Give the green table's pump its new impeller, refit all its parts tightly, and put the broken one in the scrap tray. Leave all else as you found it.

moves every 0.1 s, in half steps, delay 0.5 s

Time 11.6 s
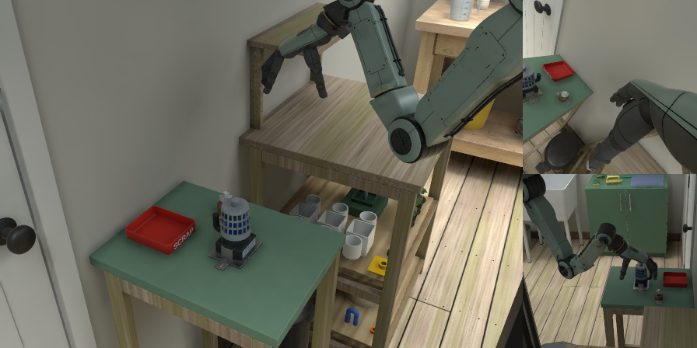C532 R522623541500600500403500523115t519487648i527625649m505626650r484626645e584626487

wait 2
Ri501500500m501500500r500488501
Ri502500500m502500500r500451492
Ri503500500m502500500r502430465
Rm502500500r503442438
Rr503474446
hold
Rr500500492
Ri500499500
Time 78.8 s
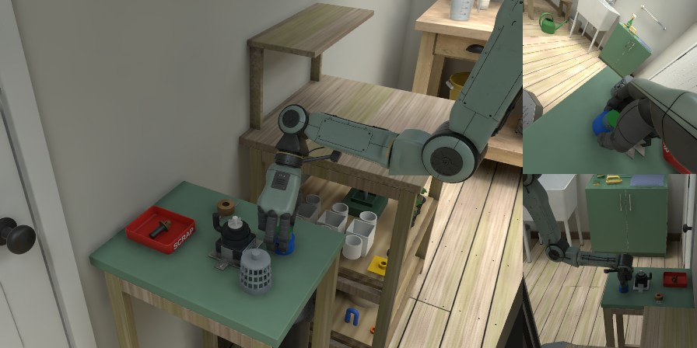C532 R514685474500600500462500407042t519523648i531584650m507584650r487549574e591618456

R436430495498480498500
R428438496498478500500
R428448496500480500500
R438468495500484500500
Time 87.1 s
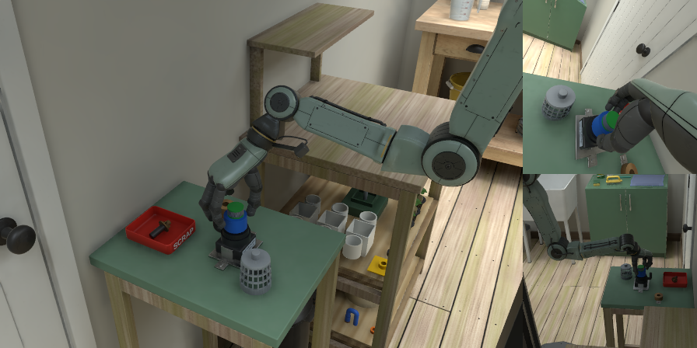C532 R487667472499600500414499449054t519519649i531593650m508593650r487549580e590618454

R502500498500452498500
R502500498500470498500
R500500500500486498500
R500498500500496500500
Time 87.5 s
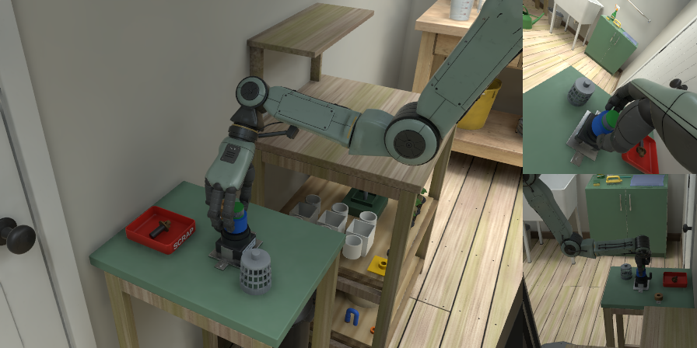C532 R487668473499600500465499406054t519519649i531593650m508593650r487549580e570610464

hold
hold
R500502500500502498500t500501500
R500502500500504498500t500504500i500496500m500496500
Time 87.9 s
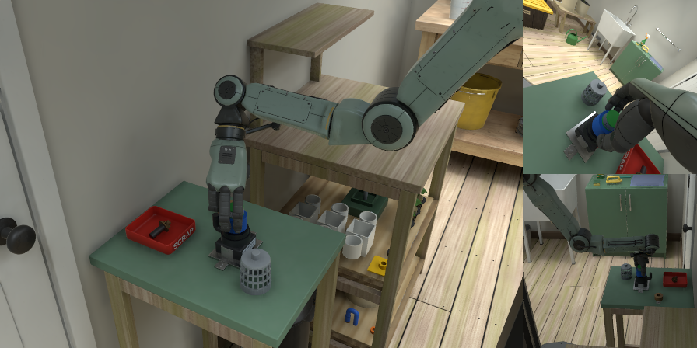C532 R487668472500600500490500401054t519519649i531593650m508593650r487549580e563606467

Rt500505500i500495500m500495500
R500500500500502500500t500505500i500495500m500495500
R500500500500504500500t500499500i500495500m500495500
R500500500500506500500i500495500m500495500
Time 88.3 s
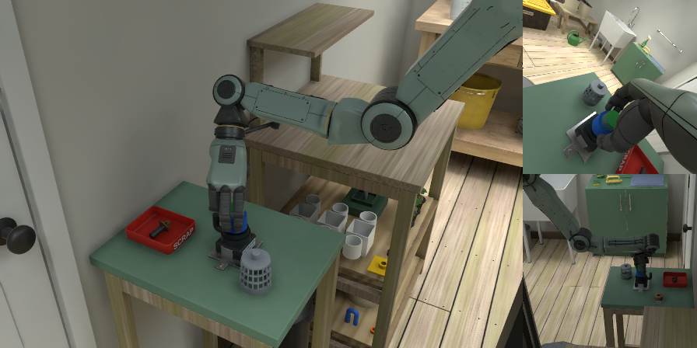C532 R487668472500600500490500400054t519519649i531593650m508593650r487549580e563606467

R500500500500510500500t500502500i500499500m501500500
R500500500502518500500t501513498i500497499m500497499r500500498
R500500502502534500500t502523495i499493498m500493497r500500496
R500500500500552500500t503527493i499489497m499489496
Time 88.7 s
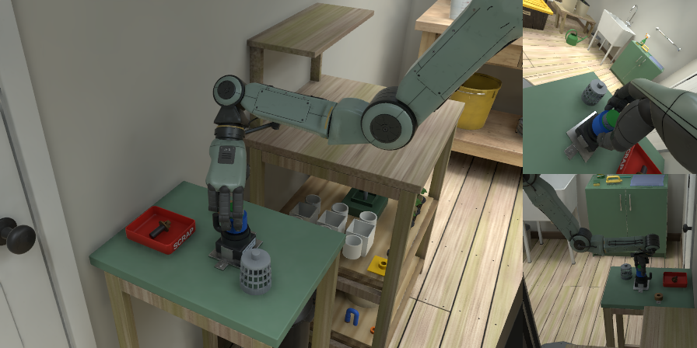C532 R487668473500600500488500401046t519522649i531588650m508588650r487549580e563606467

R500500500500570502500t503525494i498488497r500500496
R500500498500580502500t502526494i498487497m500488496r500500497
R500498498500580500500r500500497
R498498498502576500500i499487498m500488497r500501497
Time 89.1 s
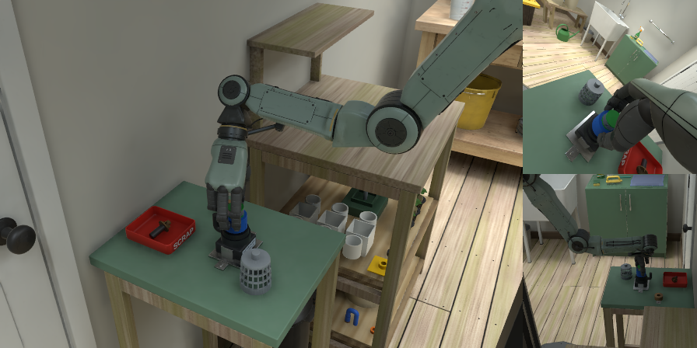C532 R487668473501600501476501403044t519523649i531587650m508587650r487549579e565607466

R498500500502572502500
R500498500502566502500r500501497
R500500498502562500500
R498500498502560500500r500501497
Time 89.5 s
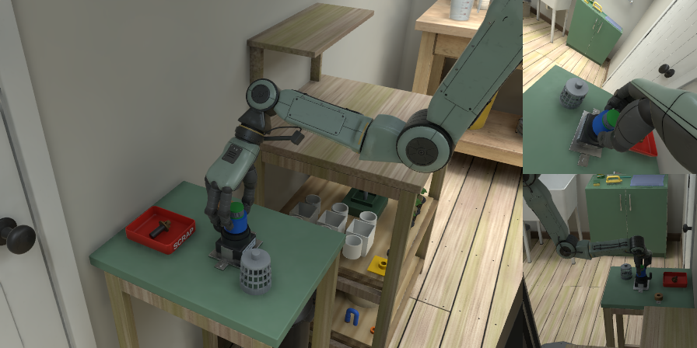C532 R487668473501600500429500430042t519525648i531586649m508586649r487549574e579614460

R498500500502556500500
R498500500500554500500
R498500500500554500500
R498500500502554500500
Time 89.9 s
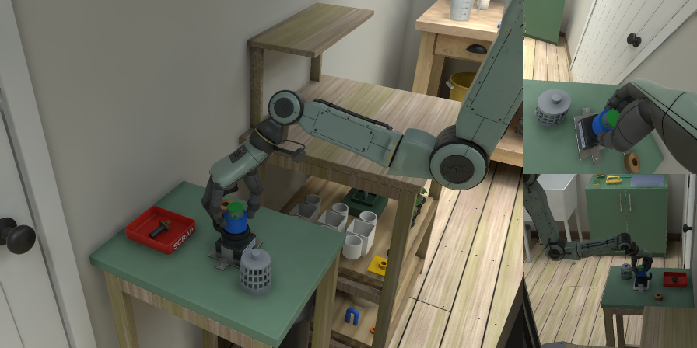C532 R487668473501600500403501476042t519525648i531586650m508586650r487550570e592618452

R498500500502554500500
R498500500502554500500
R498500500502556498500
R498500500500558498500
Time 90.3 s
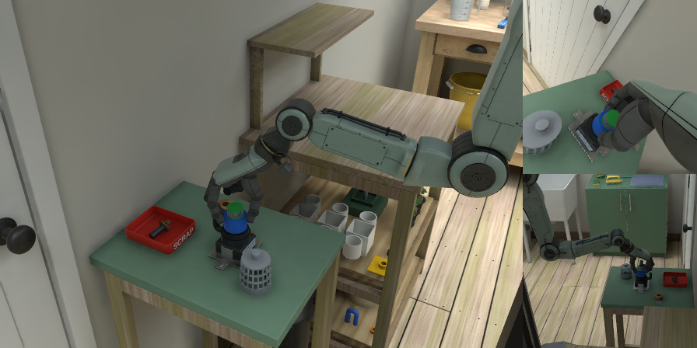C532 R487668473500600499402500519042t519524648i531586650m508586650r487551568e599619448

R498500500500560498500
R498500500500566498500t504526494r500501499
R498500500500570498500
R498500500500574498500
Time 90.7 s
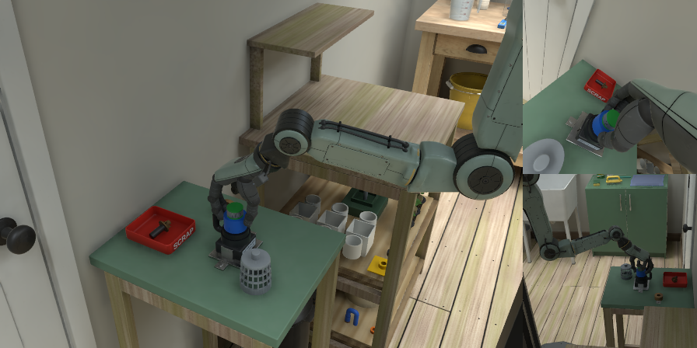C532 R487668473500600500422500562042t519524648i531586650m508586650r487551568e599619446

R498500500500578498500
R498500500501578496500
R498500500501570496500
R498500500500556498500
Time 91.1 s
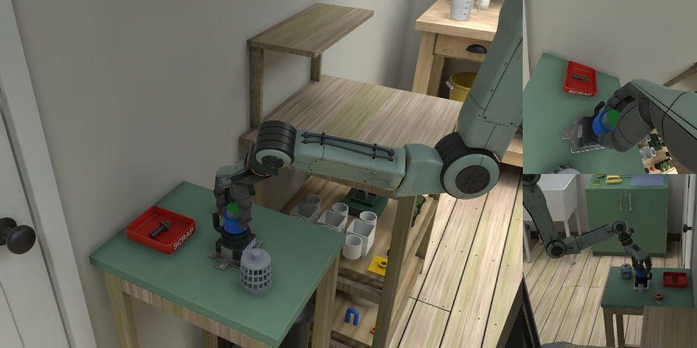C532 R487668473499600499455500589042t519524648i531586650m508586650r487551567e592618445

R500498500500536498500
R500498500498520498500
hold
hold
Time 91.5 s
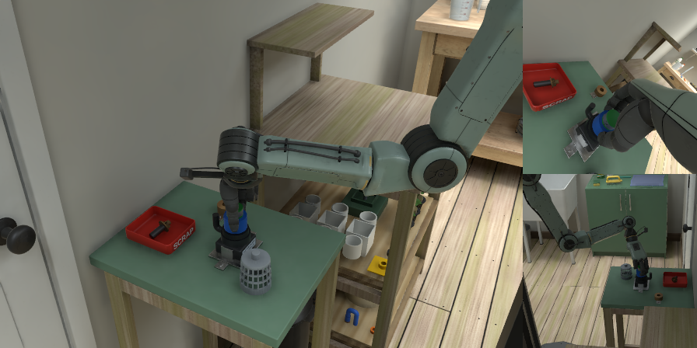C532 R487668473499600500512500599042t519524648i531586650m508586650r487552567e576615444

R498498500500498498500t503522496i498489498m500490497
Rt501509499i499495499m500496499
R500498500500498500500t500499500i501500500m500501500
R500498500500496500500i500501500
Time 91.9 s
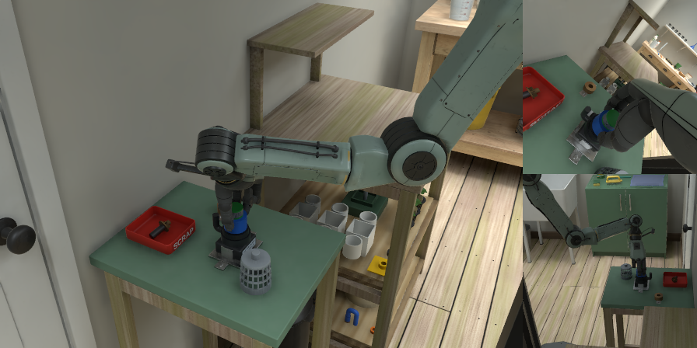C532 R487668473499600500536500593042t519524649i531586650m508586650r487552567e567611444

R500498500500492500500
R500498500500486500500t500500499i500501500m500501500
R500498500500472500500t500498500i500502500m500502500
R500500500500458500500t500495500i500506500m500506500r500499502
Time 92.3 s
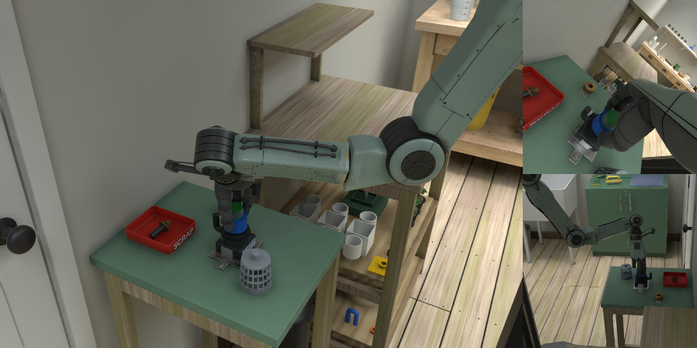C532 R487668473500600500535500594044t519524649i531586650m508586650r487552567e566611444

R502500500500442500500t500496501i500505500r500497507
R502500500500430500500t500499500m500503500r500497508
R502500500500426500500r500498508
R500498500500426502500i499500500r500500506
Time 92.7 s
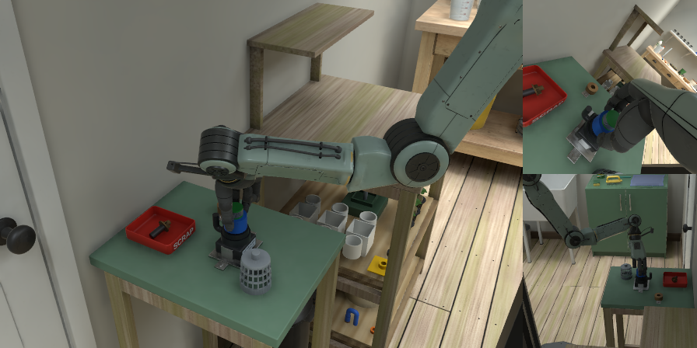C532 R487668473500600500526500597047t519522648i531588650m508588650r487552567e568611444

R500500500500428502500r500500504
R500500500500434502500
R500500500498438502500
R500500500498440500500
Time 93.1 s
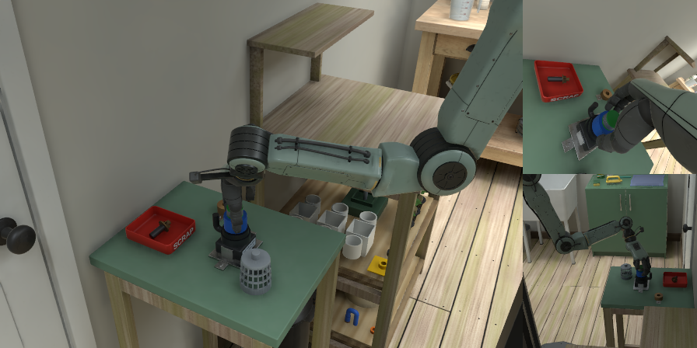C532 R487667473501600500479500598056t519518649i531593650m508593650r487549574e581616444

R502500502500444500500
R500500502500446502500
R500500500498446502500
R502502500498446500500
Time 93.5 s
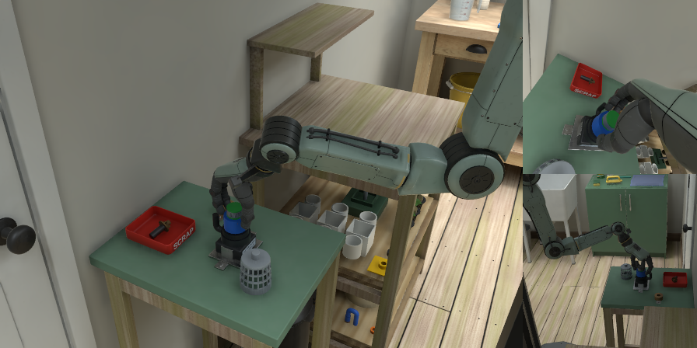C532 R487667473501600500432500573055t519519649i530593650m508593650r487548579e595619445

R500502500500446500500
R500500500500444500500
R500500500500444500500
R500500500498442500500
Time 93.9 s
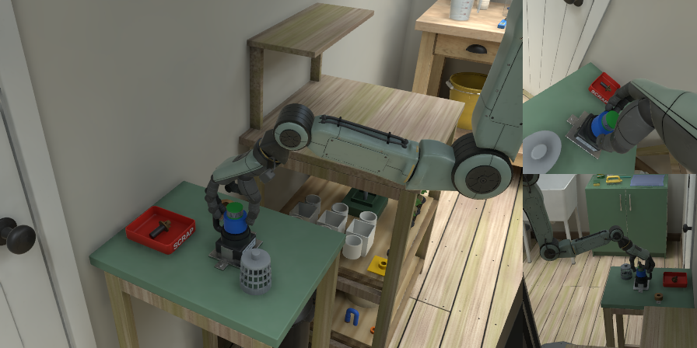C532 R487667473500600500407500537055t519519649i530593650m508593650r487548579e600619446

R500502500498438500500
R500502502500434500500
R500502502500430500500
R500500500500424498500
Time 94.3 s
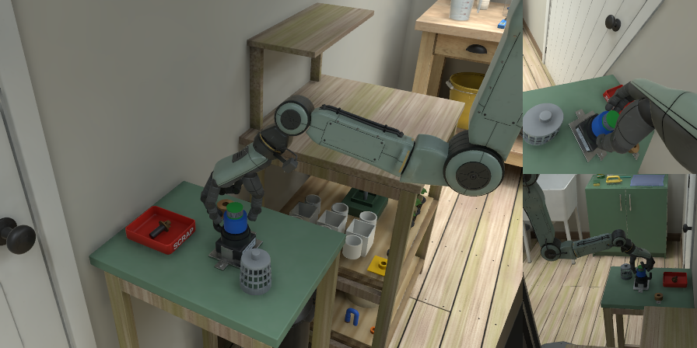C532 R487667473500600501400500490055t519519649i530593650m508593650r487548579e596619449

R500500500500420498500
R500502500498420498500
R500502500498426498500
R500500500500434498500
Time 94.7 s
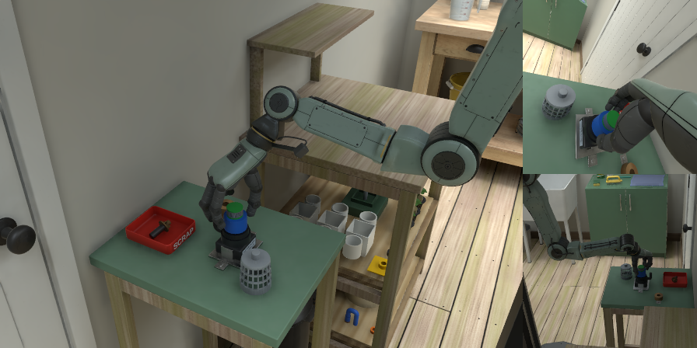C532 R487668473500600501414500449055t519519649i530593650m508593650r487548579e589618454

R500500500500452498500
R502500500500472498500
R502500498500486498500
hold
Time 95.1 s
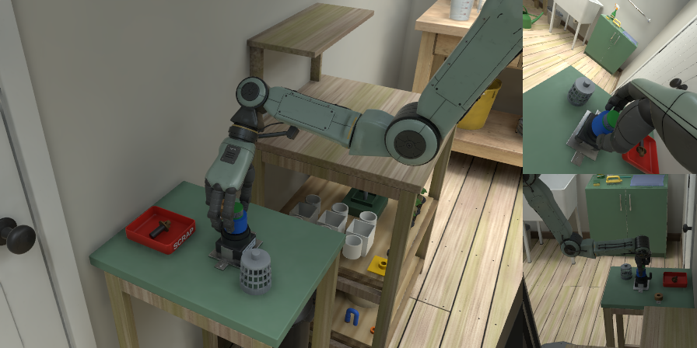C532 R487668473499600500465500406055t519519649i530593650m508593650r487548579e570610464

hold
hold
Rt500502500i500497500m500497500
R500500500500502500500t500505500i500495500m500494500
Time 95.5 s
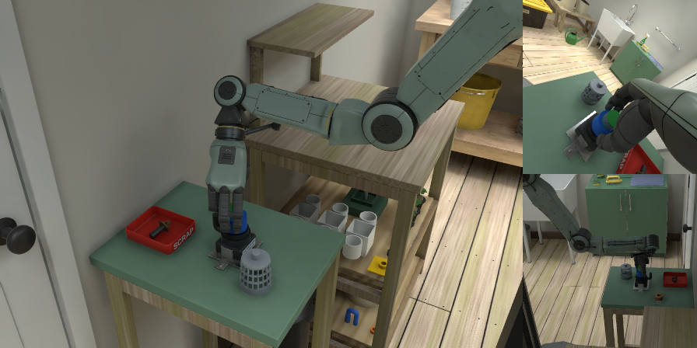C532 R487668473500600500490500401055t519519649i530593650m508593650r487548579e563606467

R500500500500504500500i500495500
Rt500499500i500494500m500494500
R500500500500504500500t500499500i500494500m500494500
R500500500500506500500t500501500i500499500m500499500
R500500502500510500500t501511499i500496499m500496498r500500499
R500500502500518500500t502521497i499491498m500492497r500500496
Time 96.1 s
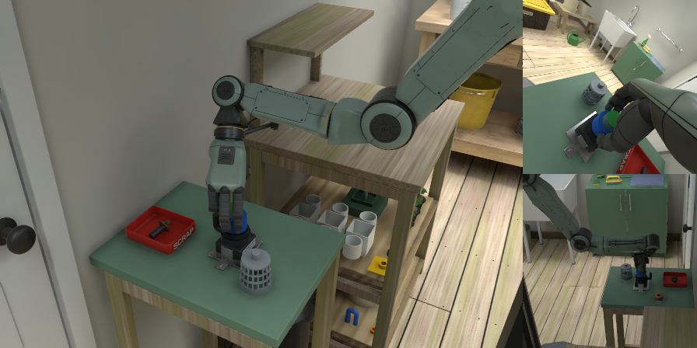C532 R487668473500600500489500401049t520521649i530589650m508589650r487548579e563606467

R500500500502534500500t502526495i499487497m500488496
R500500500502552500500t502525494r500500496
R500500500500570502500t502526494i498485497m499486496r500500497
R500500500500580502500r500500497
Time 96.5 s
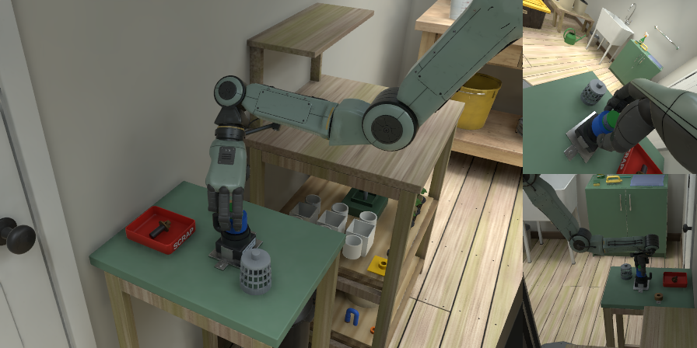C532 R487668472500600500486500401046t519520649i531586650m508586651r487548579e563606466

R500500500500580500500r500501497
R500500500500576500500t503526494r500501497
R500500500502572502500
R500500500502566502500r500501497
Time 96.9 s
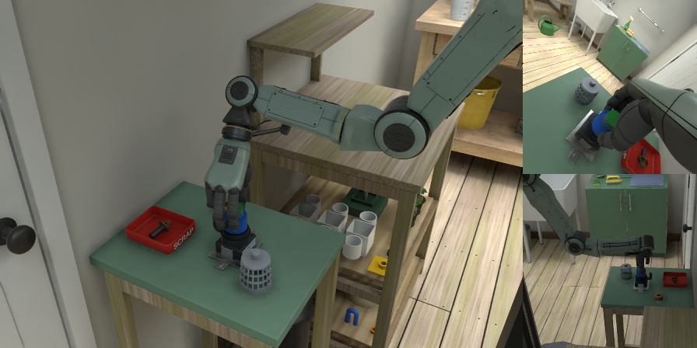C532 R487668473501600501461501408042t519524649i531585650m508585650r487548575e571610464

R500500500502562500500
R500500500502560500500
R500500500500556500500r500502499
R500500500500554500500
